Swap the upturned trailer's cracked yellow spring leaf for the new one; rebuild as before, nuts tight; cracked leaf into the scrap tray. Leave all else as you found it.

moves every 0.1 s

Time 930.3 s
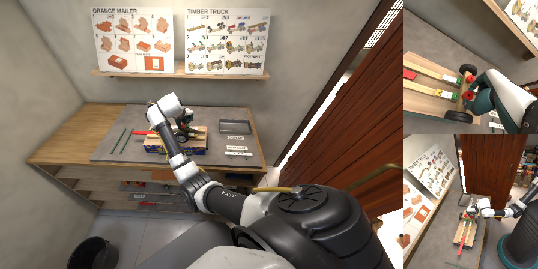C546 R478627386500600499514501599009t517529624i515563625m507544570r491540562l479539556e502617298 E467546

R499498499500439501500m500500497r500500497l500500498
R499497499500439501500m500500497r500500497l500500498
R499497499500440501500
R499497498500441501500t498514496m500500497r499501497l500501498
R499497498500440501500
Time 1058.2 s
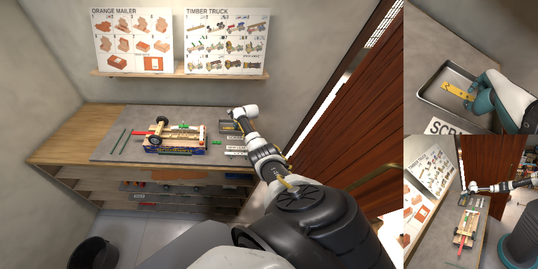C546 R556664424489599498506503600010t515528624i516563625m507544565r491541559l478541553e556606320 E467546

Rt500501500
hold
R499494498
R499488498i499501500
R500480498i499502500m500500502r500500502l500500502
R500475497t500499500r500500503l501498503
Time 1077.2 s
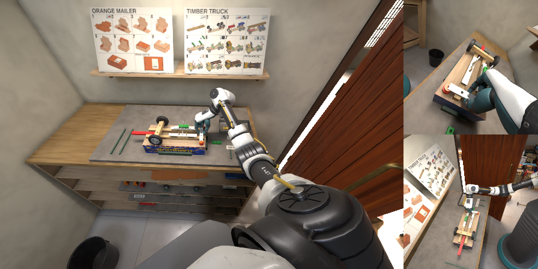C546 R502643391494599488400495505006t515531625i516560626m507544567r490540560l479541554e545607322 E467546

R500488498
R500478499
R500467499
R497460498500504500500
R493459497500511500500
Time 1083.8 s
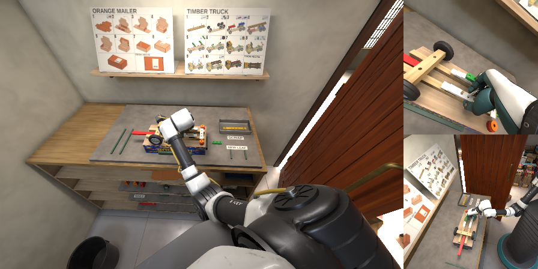C546 R478639386489599504508497600013t515527625i515567626m506543574r490541564l478541558e509625292 E467546

R500465498
R500458498500499500500r500500502
R501456499500497500500r500499501l501500501
R505464500500491500500t500498500i500502500
R511477501500481500500l500499501
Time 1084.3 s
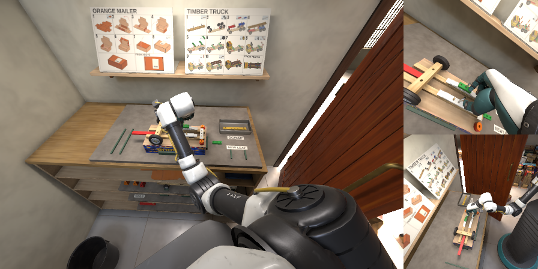C546 R478622386488599504503497600014t515526625i515567626m506543574r490540566l479540559e507620299 E467546

R517489502500471500500
R521495503500463501500
R523497504500459501500
R523498504500457501500l501500500
R523498503500455501500
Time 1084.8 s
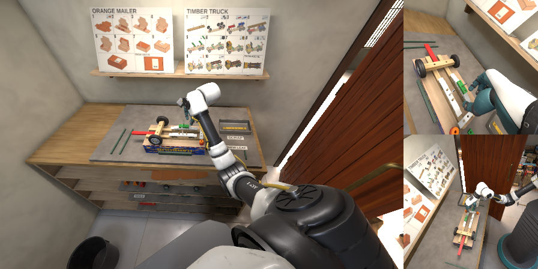C546 R488619388488599496445497584016t515525625i515569626m506544575r490540566l478539560e533618311 E467546

R523498503500454501500
R523498503500455502500
R523498504500457502500
R521504503500461502500
R516516502500469502500
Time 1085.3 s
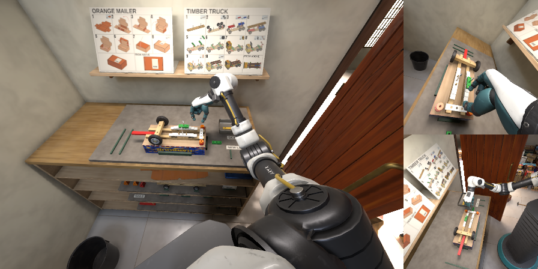C546 R499620390493599489403496524016t515525625i515569626m506544575r490540566l479539560e549605323 E467546

R511529501500478501500
R506536500
R502536499501496500500
R500530498
R499519498
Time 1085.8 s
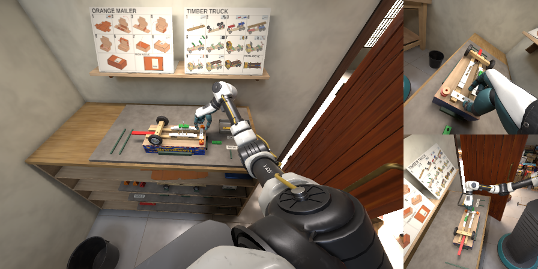C546 R502636391494599488400494504016t515525625i515569626m506544575r490540566l479539560e547605323 E467546

hold
R500501498
hold
hold
hold
R498504499
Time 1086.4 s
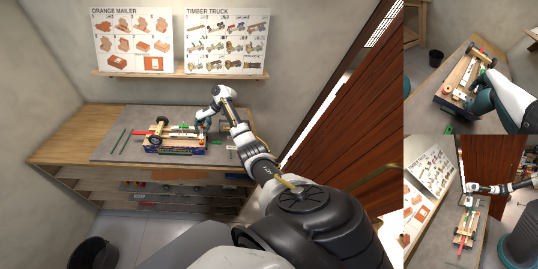C546 R502639391494599488400494504016t515525625i515569626m506544575r490540566l479539560e547606322 E467546

R496510499
R496514499
R498512499
R500507498
Rt500507500i500493500
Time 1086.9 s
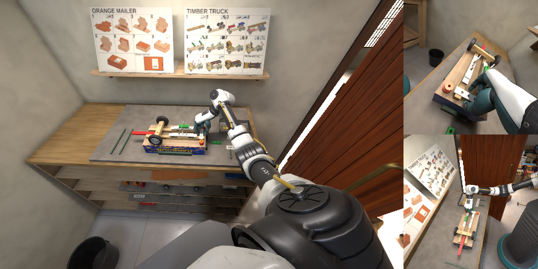C546 R502645391494599488400494504016t515525625i515568626m506544575r490540566l479539560e545607321 E467546

hold
Rt500506499i500492499
R499498499t500502499i500496499
Rt500506498i501493498m500500498r500501499l500500499
Rm500500497r500500497l500500497
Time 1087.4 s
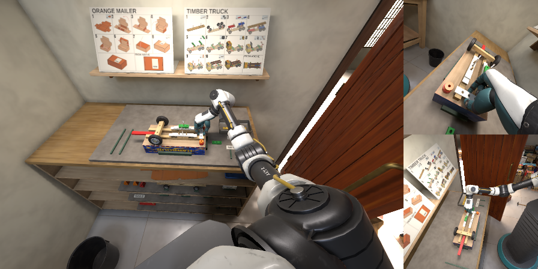C546 R501644391494599488400494504006t515531624i515561625m506544573r490540565l479539559e545607321 E467546

Rt501506499m500500497
Rm500500497r500500497l500500497
Rm500500497r500500497
Rm500500497l500501498
hold
Rm500500498r499501499l500501499
hold
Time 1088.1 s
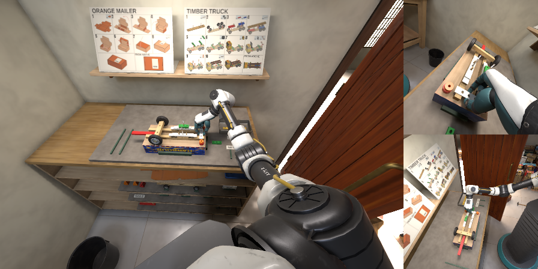C546 R501644391494599488400494504006t515531624i515561625m506544568r490540560l478540554e545607321 E467546

hold
R500491499
R500482499
R500470499
R499462498500501500500
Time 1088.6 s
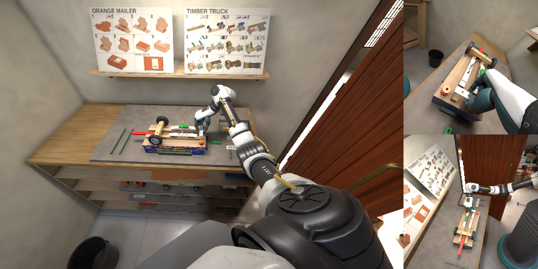C546 R502639391494599488400494504006t515531624i515561625m506544567r490541560l478540554e546606322 E467546

R496457497500506500500
R492459496500514500500
R487471495499525500500
R482485494499533500500
R478495493500540500500
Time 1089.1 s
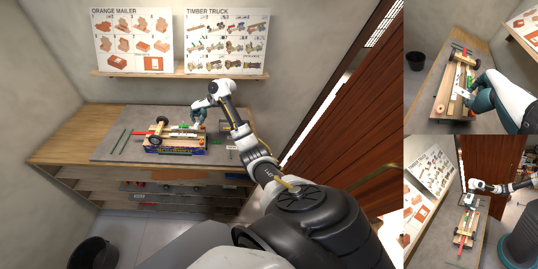C546 R497624390491599490406495534006t515531624i515561625m506544567r490541560l478540554e549608320 E467546

R476498493500543500500
R476499493500544500500
R476499494500543500500
R476499493500544499500
R477499493500543499500
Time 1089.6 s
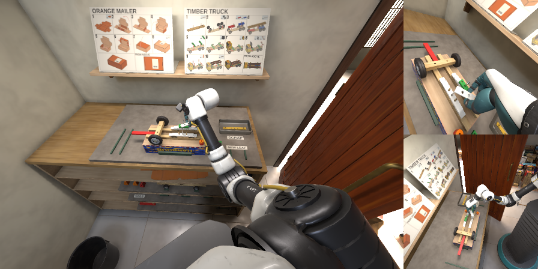C546 R484623388486599500460495592006t515531624i515561625m506544567r490541560l478540554e530621307 E467546

R479499493500539499500
R481499494500534499500
R486501495500525499500
R491503497500516499500
R496503498500508499500
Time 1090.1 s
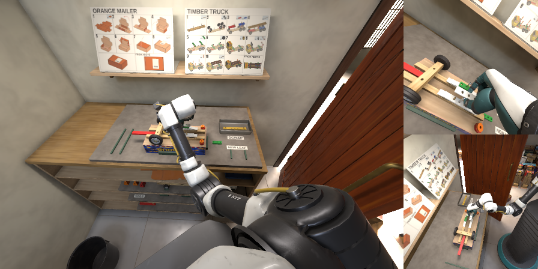C546 R478624386488599506504495600006t515531624i515561625m506544567r490541560l478540554e508621297 E467546

hold
hold
hold
hold
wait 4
R499501498
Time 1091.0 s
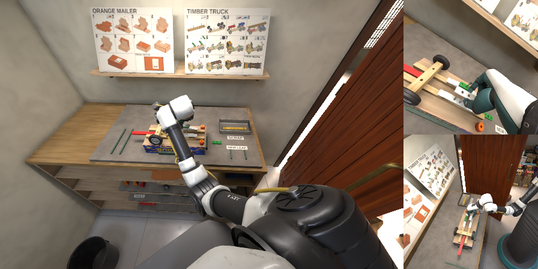C546 R478625386488599506505495600006t515531624i515561625m506544567r490541560l478540554e507621296 E467546

R499503498499499500500
R499503498
R500502498
R499501498
R499501498
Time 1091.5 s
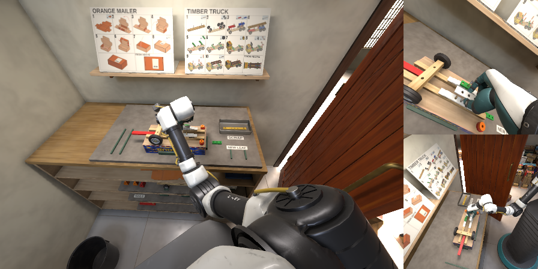C546 R477627386488599505504496600006t515531624i515561625m506544567r490541560l478540554e507622296 E467546

hold
hold
hold
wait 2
R500501499
R500504499
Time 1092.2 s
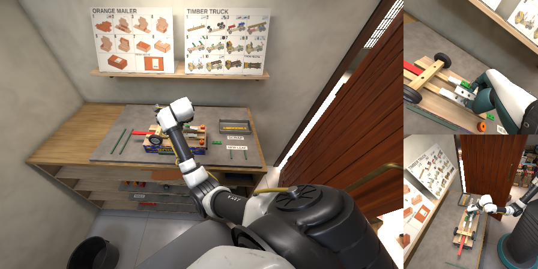C546 R477628386488599505504496600006t515531624i515561625m506544567r490541560l478540554e507622296 E467546

R500509499
R500512499
R500515499500501500500
R500516499
R500513498
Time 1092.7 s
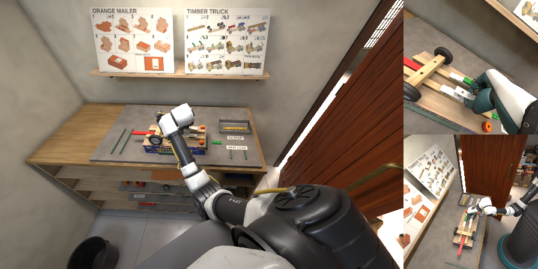C546 R478635386488599504505496600006t515531624i515561625m506544567r490541560l478540554e509624293 E467546

R499510498
R499506499
R499506499
R500506499
R500506498
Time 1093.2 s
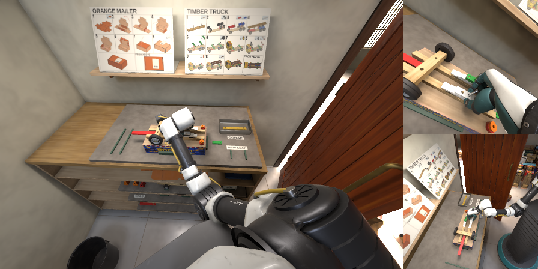C546 R477639386488599504505496600006t515531624i515561625m506544567r490541560l478540554e510625292 E467546

R500503498
hold
hold
Rt500504499i500496499r500501499
Rt500501500i500499500r500501500
Rt500499500i500501500r500499500
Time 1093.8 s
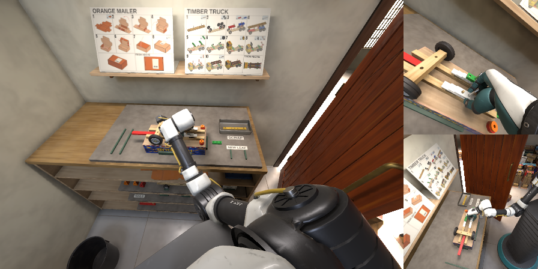C546 R477640386488599505505496600006t515531625i515561626m506544567r490541560l478540554e510625292 E467546

Rt500497500i500503500r500499500
Rt500496500i500504500
hold
Rm500500502r500500502l500500502
Rm500499504l500499504
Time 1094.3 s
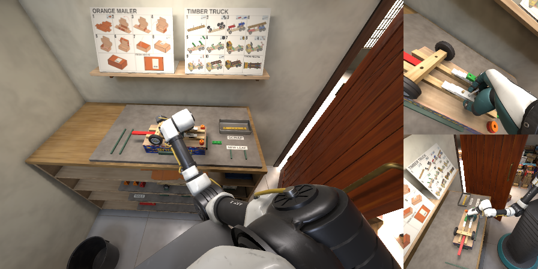C546 R477640386488599504505496600012t515527625i515565626m506544568r490540560l478540555e510625291 E467546

Rr500500502l501499504
Rm500499503r500500502
R500497499m500500502r500500502
R500491499m500500502r500500502l500500501
R500482499m500501502r500500502l500500501
R500470499r500500502
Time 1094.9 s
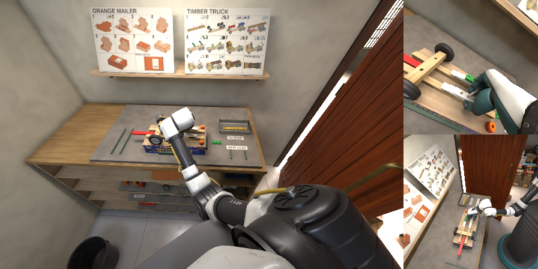C546 R478638386488599505505496600012t515527625i515566626m506543573r490540564l479539559e510625292 E467546

R500461498
R501458499
R504463499t500498500i499503500
R514473501
R525483502499500500500
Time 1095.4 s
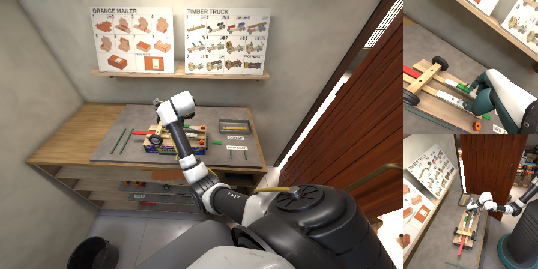C546 R480621386488599505505496600015t515526625i515568626m506544574r490540566l479539559e508620299 E467546

R537492504498499500500
R546497505498499500500
R553498506498499500500
R556498507498499500500
R556500507498499500500
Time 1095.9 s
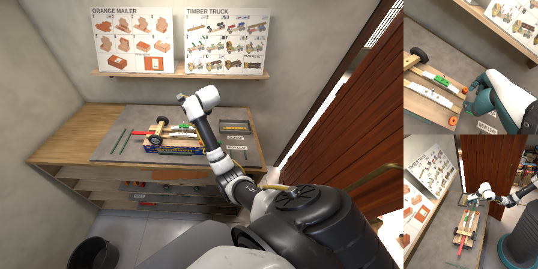C546 R503619390488599501504499600016t515525625i515568626m506544574r490540566l479539559e532621307 E467546

R553505506498500500500
R547515505498500500500
R538526504
R525536503499499500500
R513543501
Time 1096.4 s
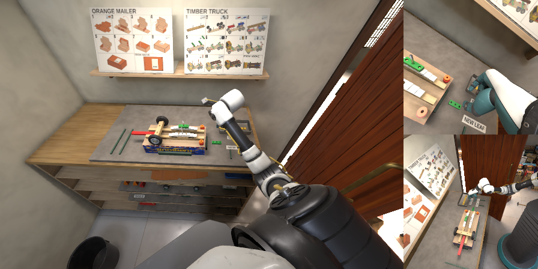C546 R523629393488599498503502600016t515525625i515568626m506544574r490540566l479539559e562617306 E467546

R504547500
R501547499
R499546499
R500542499
R499534499
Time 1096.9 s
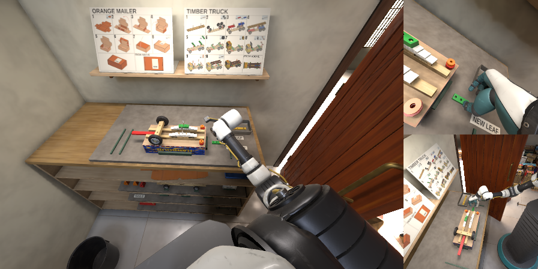C546 R525652393488599498503503600016t515525625i515568626m506544574r490540566l479539559e562623298 E467546

R499523499
R499511499
hold
hold
hold
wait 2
